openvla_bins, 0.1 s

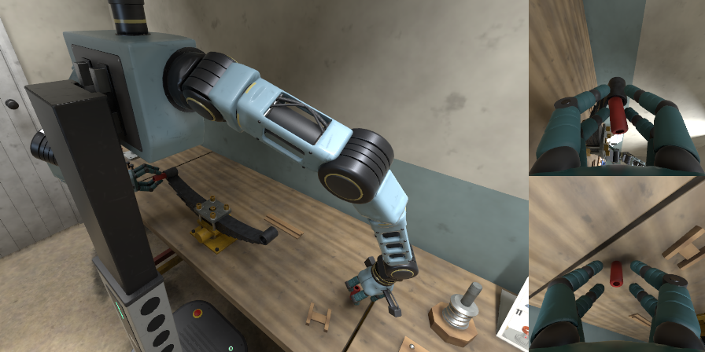R 277 331 760, -9 66 74, -97 10 -21, 35, tips 19 -26 131, 19 26 131, -19 26 131, -19 -26 131. L -426 -3 1075, 86 -24 46, 3 -86 -51, 18, tips 19 17 131, 19 -17 131, -19 -17 131, -19 18 131. Base. Camera 740, 2 -85 -52

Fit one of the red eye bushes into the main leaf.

128 128 128 128 128 128 80 128 128 128 128 128 128 128 128 128 128 128 128 128 128 128 128 128 128 41 128 128 128 128 128 128 128 128 128 128 128 128 128 128 128
